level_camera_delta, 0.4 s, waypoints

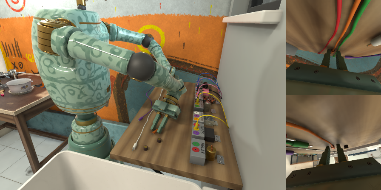R 58 418 589, -46 66 -59, 78 0 -62, 22. L 207 416 1133, 25 67 71, -95 0 33, 19. Base. Camera 433, 0 40 92, 100 0 0

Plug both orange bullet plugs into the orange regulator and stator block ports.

R500501500500500500483 L500503500499500500481 B500500500
